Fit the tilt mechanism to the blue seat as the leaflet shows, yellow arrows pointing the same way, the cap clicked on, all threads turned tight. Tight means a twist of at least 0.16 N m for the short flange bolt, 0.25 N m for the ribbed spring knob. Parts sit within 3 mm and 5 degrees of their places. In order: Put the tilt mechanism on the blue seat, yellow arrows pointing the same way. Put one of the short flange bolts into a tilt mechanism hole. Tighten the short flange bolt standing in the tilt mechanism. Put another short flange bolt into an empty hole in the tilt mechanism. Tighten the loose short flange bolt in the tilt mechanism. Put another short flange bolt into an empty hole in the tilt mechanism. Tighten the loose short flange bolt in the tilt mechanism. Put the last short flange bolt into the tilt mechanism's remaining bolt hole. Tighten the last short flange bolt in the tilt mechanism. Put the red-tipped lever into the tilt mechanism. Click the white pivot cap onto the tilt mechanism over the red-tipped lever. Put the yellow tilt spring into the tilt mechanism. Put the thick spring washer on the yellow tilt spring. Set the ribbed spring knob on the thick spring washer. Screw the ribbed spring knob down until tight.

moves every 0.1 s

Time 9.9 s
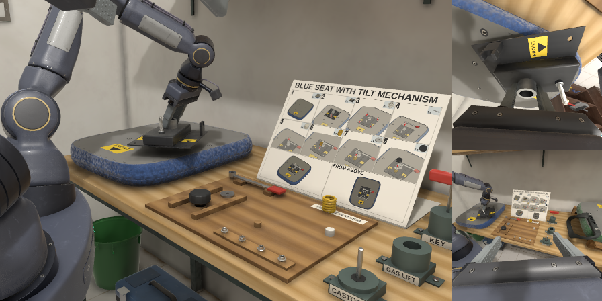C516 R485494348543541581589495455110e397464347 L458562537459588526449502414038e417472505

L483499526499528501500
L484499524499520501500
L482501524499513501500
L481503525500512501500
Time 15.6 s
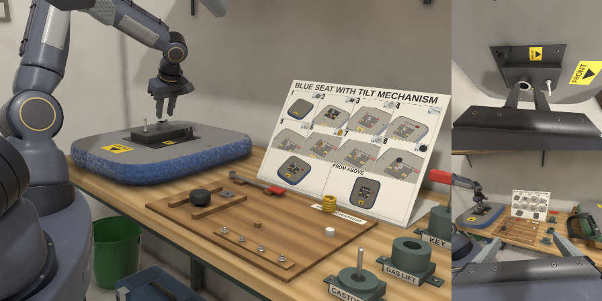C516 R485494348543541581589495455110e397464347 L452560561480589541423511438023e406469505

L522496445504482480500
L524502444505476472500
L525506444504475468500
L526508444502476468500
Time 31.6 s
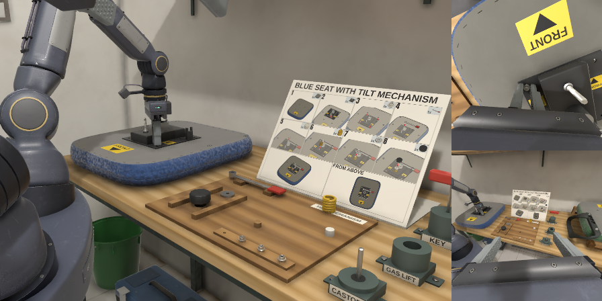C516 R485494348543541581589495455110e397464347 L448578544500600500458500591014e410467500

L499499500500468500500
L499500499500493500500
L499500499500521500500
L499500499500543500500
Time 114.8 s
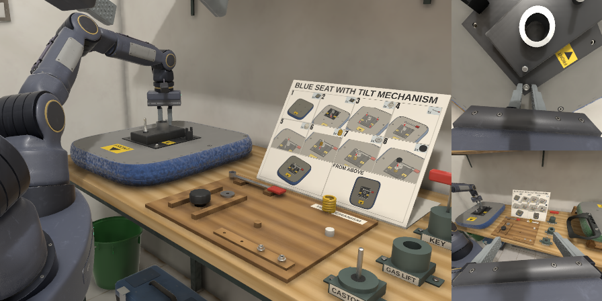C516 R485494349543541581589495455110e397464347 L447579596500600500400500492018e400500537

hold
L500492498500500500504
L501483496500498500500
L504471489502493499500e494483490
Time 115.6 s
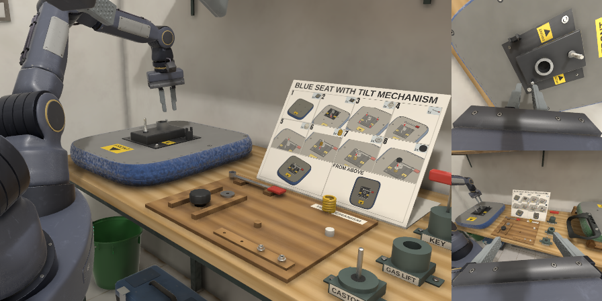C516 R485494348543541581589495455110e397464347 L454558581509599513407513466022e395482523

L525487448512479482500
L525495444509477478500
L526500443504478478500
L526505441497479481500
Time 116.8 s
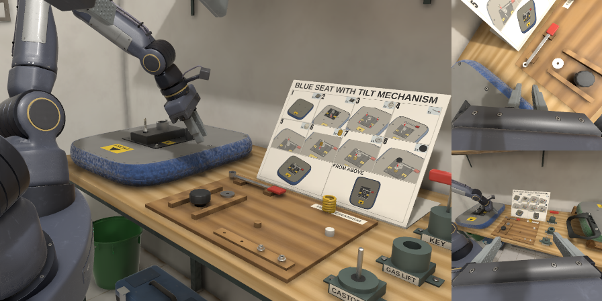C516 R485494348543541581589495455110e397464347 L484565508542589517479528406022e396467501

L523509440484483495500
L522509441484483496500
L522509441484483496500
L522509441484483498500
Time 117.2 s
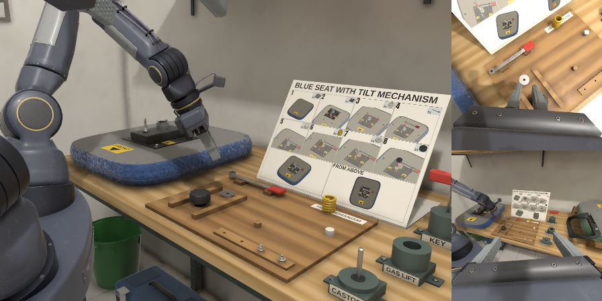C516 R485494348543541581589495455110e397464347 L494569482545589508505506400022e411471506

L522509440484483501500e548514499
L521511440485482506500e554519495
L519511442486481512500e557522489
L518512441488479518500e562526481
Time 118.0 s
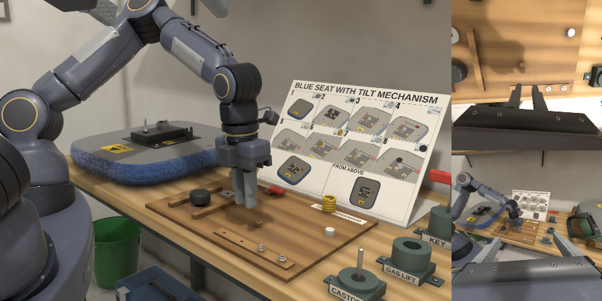C516 R486494348543541581589495455110e397464347 L510579433506600498563495423022e457490490

L510509468501491506500
L510510471501492503500
L510511472500493502500
L508510477500494501500
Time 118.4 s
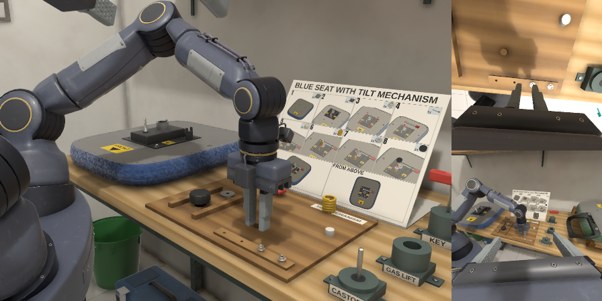C516 R486494348543541581589495455110e397464347 L514584420500600500572500430022e466497476

L505508484500494500500
L502504492
hold
L500499501
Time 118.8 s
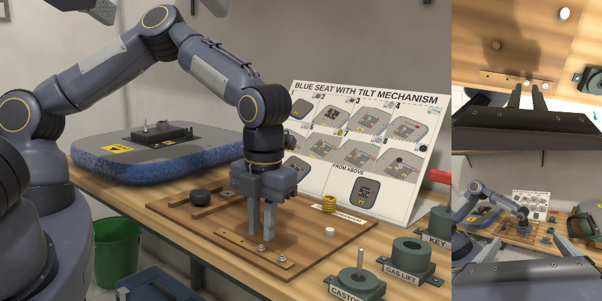C516 R486494348543541581589495455110e397464347 L515586416500600500575500433022e468499472

hold
hold
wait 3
L498499502
hold
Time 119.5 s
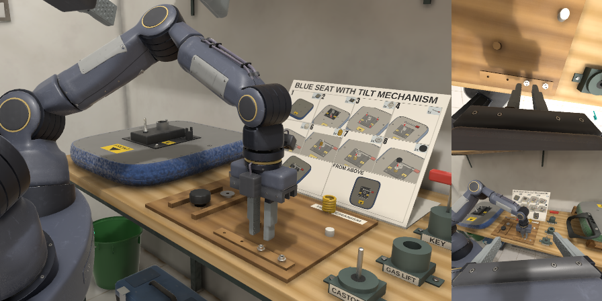C516 R486494348543541581589495455110e397464347 L515586417500600500574500433022e468499472

hold
hold
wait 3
L499506500
L498512500500500501500
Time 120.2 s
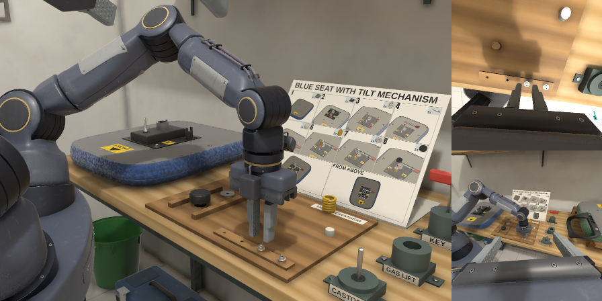C516 R486494348543541581589495455110e397464347 L515588417500600500574500433022e468499472

L498514500e505510501
L499511501
hold
L499501500
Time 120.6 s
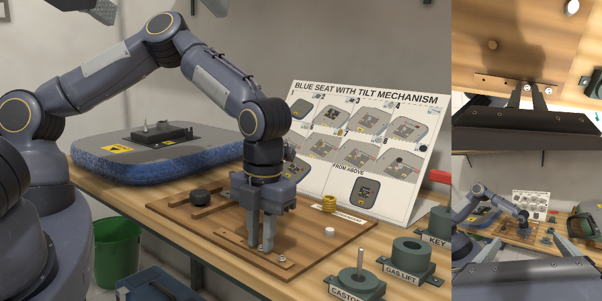C516 R486494348543541581589495455110e397464347 L515592417499600500574501433022e469502472

hold
L499499500500500500478
hold
L499499501
hold
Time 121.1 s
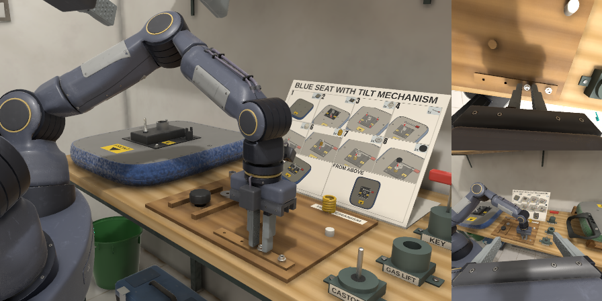C516 R486494348543541581589495455110e397464347 L515592417499600500574501433012e470502472

hold
hold
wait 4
L499492501
L497484503500499499500
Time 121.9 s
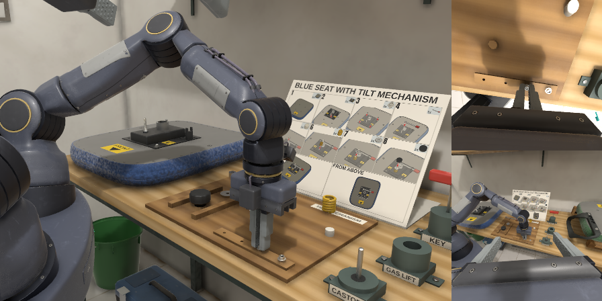C516 R486494348543541581589495455110e397464347 L515591417499600500574501433007e469502472

L490477513499494498500
L481474525498488496500
L471476536498487494500
L465479542498487492500e457463537
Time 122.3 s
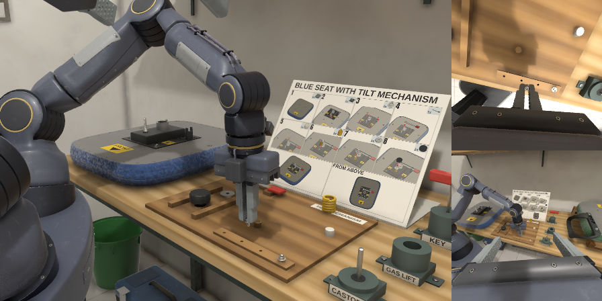C516 R486494348543541581589495455110e397464347 L508581427506600498583494444007e459489482

L465482543497481486500e445459532
L466484543495475479500e433455520
L463485544496474477500e427458509
L460485547497475481500
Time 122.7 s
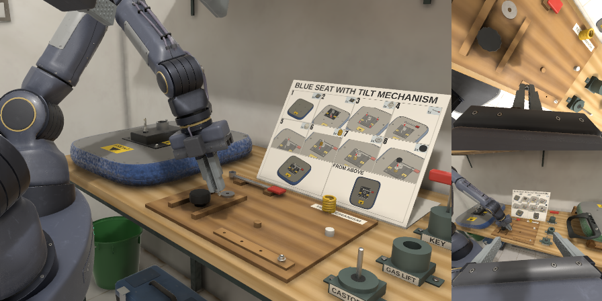C516 R485494348543541581589495455110e397464347 L493574445533594499591467474007e432471492

L458486549498476487500
L457488549498477493500
L458488551498478497500
L460488553498478500500
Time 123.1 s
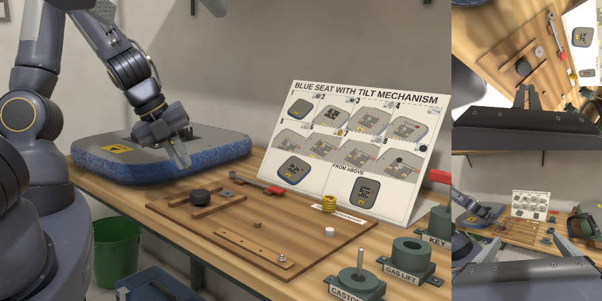C516 R485494348543541581589495455110e397464347 L476568467545589509589454507007e401463493

L461488555498478500500
L463488554498478500500
L464488557498477500500
L467488557498478500500
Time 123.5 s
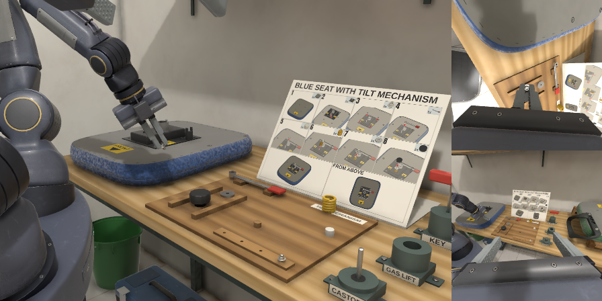C516 R485494348543541581589495455110e397464347 L460563491541589520581454537007e373464488

L469488559498478499500
L470488560498477499500
L472488560498478499500
L474488561498478499500
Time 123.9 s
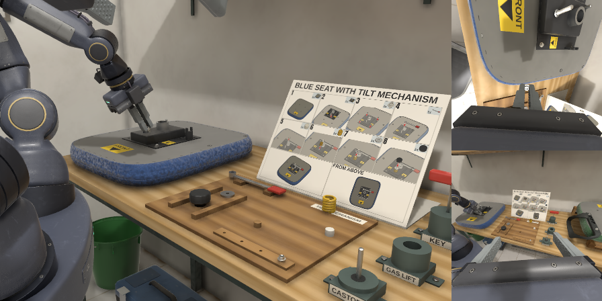C516 R485494348543541581589495455110e397464347 L447558516535589529563455563007e362467479

L474490562497477501500
L473494561494476503500
L472499560487474507500
L472505555482474510500
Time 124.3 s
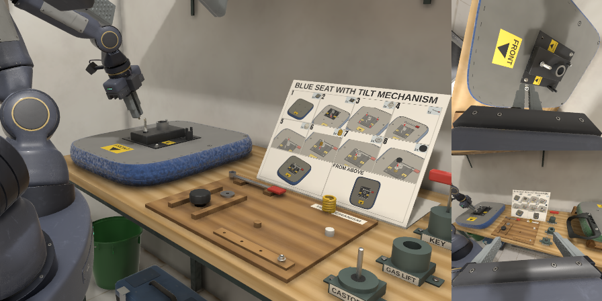C516 R485494348543541581589495455110e397464347 L435556542520594529537466586007e370464481

L473513553480475510500
L476520548481477509500
L479527541485479506500
L483530533490482503500
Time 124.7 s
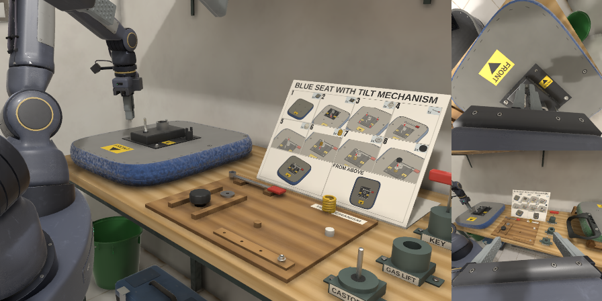C516 R485494348543541581589495455110e397464347 L425564562502600505506495600007e397465498

L487525523495487502500
L493517513498492501500
L497508504
L499502501
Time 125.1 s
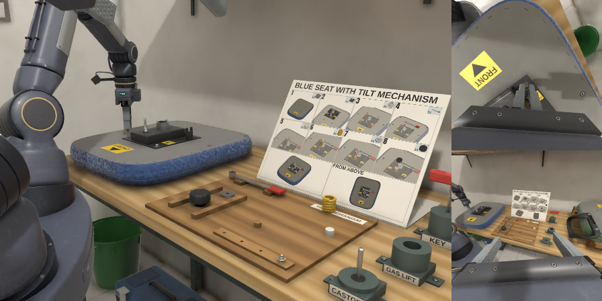C516 R485494348543541581589495455110e397464347 L421572569500600500492500600007e406470506

hold
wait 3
L500499499
L501499498
hold
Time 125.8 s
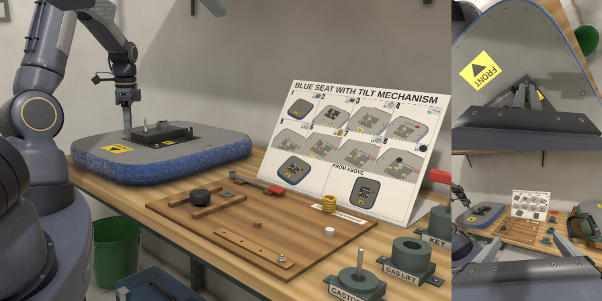C516 R485494348543541581589495455110e397464347 L421572569500600500493500600007e406470506

hold
hold
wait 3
L500505499
L500510499
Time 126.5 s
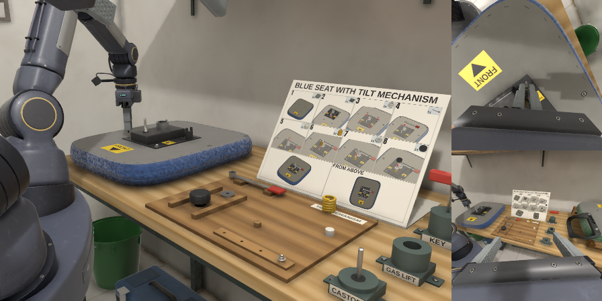C516 R485494348543541581589495455110e397464347 L422573569500600500493500600007e406470506

L500511499
L500509500
L500508500
L500506499500503500500
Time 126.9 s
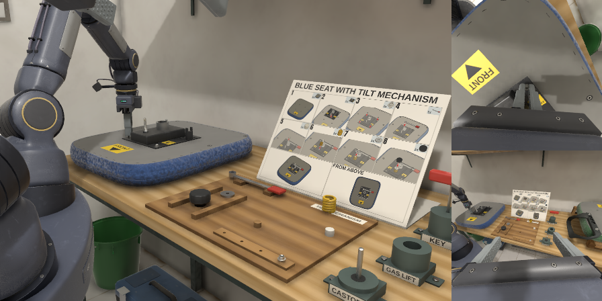C516 R485494348543541581589495455110e397464347 L422577569500600500493500600007e408472508

L500503499500523500500
L499502499500544500500
L499502499500554500500
L499502499500556500500
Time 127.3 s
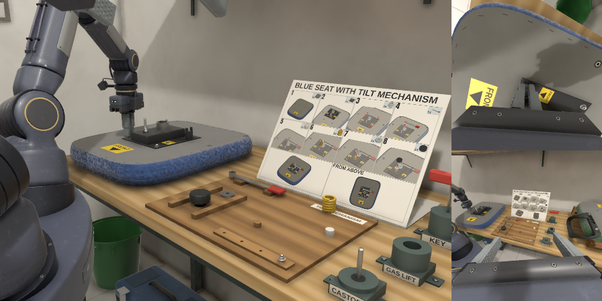C516 R485494348543541581589495455110e397464347 L422578569500600500553500585007e406472509

L499502499500557500500
L499502499500558500500
L499502499499556500500
L499502499499556500500
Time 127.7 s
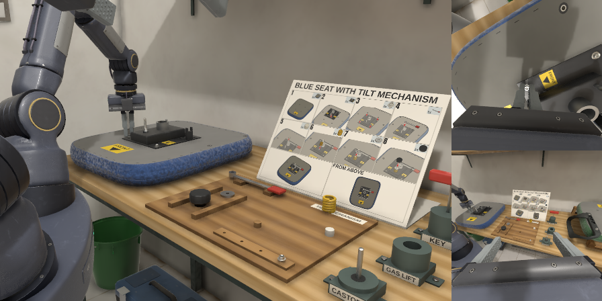C516 R485494348543541581589495455110e397464347 L422578569500600500599500516007e403472510

L499502499500556500500
L499501499500556500500
L499501499500556501500
L499501499500554501500
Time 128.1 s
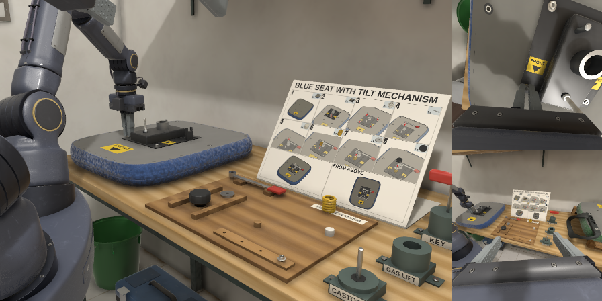C516 R485494348543541581589495455110e397464347 L422578569500600501579500438007e400472510

L499501499500555500500
L499501499500555500500
L499501499500556501500
L499501500500555501500
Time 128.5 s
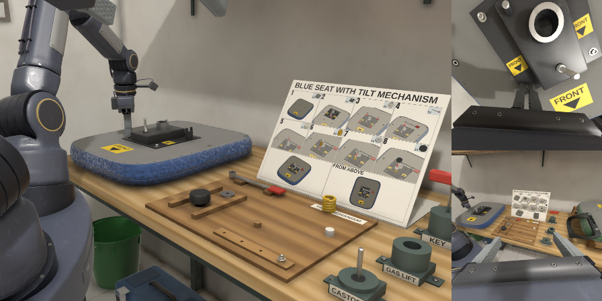C516 R485494348543541581589495455110e397464347 L422578569500600501508501400007e398472511

L499501500500556500500
L499500500500554500500
L499500500500556501500
L499500500500555501500
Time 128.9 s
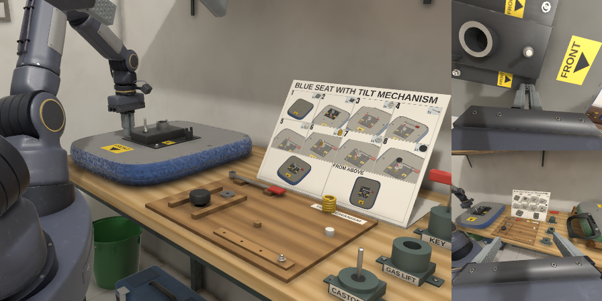C516 R485494348543541581589495455110e397464347 L422578569500600500433500426007e396473511

L500500500500555500500
L500500499500551500500
L499500499500532500500
L499500499500512500500
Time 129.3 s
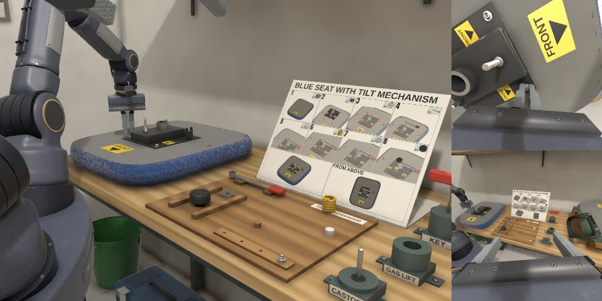C516 R485494348543541581589495455110e397464347 L422578569500600500403500474007e394473512

hold
hold
L499500499500499500510
L499500499500499500507
hold
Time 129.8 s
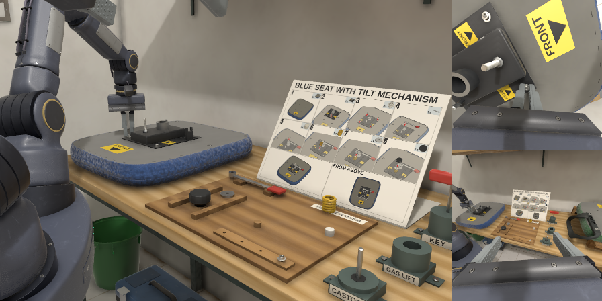C516 R485494348543541581589495455110e397464347 L421578569500600500403500476016e394473512

hold
L500499500500496500500
L500499500500477500500
L500499499500457500500
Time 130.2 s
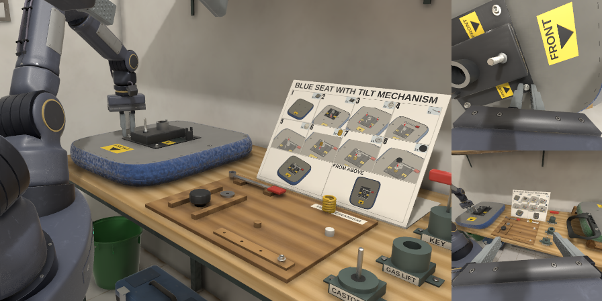C516 R485494348543541581589495455110e397464347 L421578569500600500412500453014e395473512

L501499499500448500500
L501499499500447500500
L500499500500447500500
L499499500500446500500
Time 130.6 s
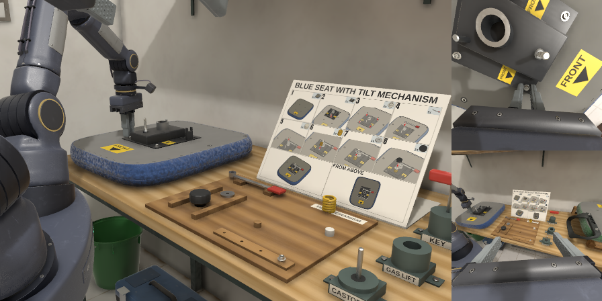C516 R485494348543541581589495455110e397464347 L422578569500600500472500404014e397472511

L499499500500446500500
L500500499500446500500
L501500499500446500500
L500499500500447500500
